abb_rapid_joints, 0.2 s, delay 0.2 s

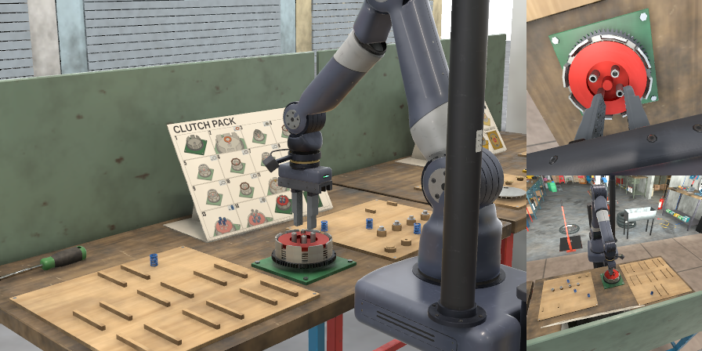R joints -10 28 107 0 46 89, 417 63 956, 0 0 -100, 98 18 0, 26. Torso joints 546. Base. Camera -756 1048 1422, 78 -58 -23, -60 -80 -2
MoveAbsJ [-9.7,28.0,106.7,0.4,45.5,88.8], vmax, fine, tool0;
g_MoveTo 26.4;
Set_torso [546.3];
Set_base [0.0,0.0,0.0];

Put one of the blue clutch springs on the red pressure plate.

MoveAbsJ [0.8,32.4,97.3,0.3,50.7,63.0], vmax, fine, tool0;
g_MoveTo 29.2;
Set_base [0.0,0.1,0.0];
